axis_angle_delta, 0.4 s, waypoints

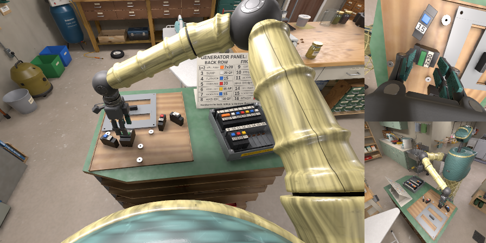R 616 253 994, 0 0 -100, 100 -4 0, 54. Base. Head -1 48. Camera 129 -2 1566, 67 -1 -74, -2 -100 0

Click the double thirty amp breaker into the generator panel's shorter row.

position: -0.1 -0.2 -3.5; rotation: -0.07 -0.21 -0.98 1.3
base: 0.0 0.0 0.0
